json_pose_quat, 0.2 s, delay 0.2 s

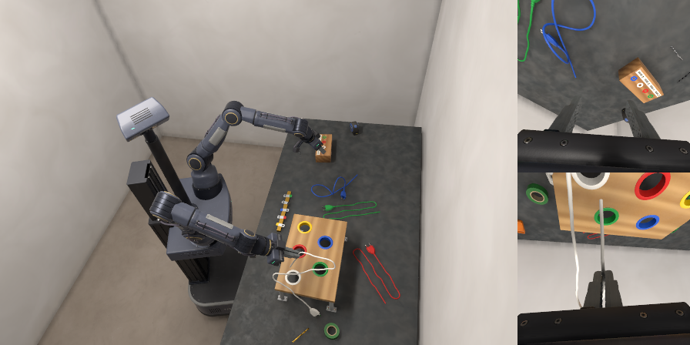R 488 -418 1125, 77 0 -63, 0 100 0, 4. L 666 189 1057, 38 22 -90, -50 86 0, 64. Camera 518 -1100 2440, -9 65 -76, 99 -5 -15
{"right": {"position": [0.488, -0.418, 1.125], "rotation": [0.427, 0.002, 0.904, 0.000], "gripper": 0.004}, "left": {"position": [0.666, 0.189, 1.057], "rotation": [0.218, -0.254, 0.941, 0.060], "gripper": 0.064}}

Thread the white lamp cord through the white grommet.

{"right": {"position": [0.504, -0.417, 1.085], "rotation": [0.435, 0.006, 0.900, -0.003], "gripper": 0.000}, "left": {"position": [0.666, 0.189, 1.056]}}
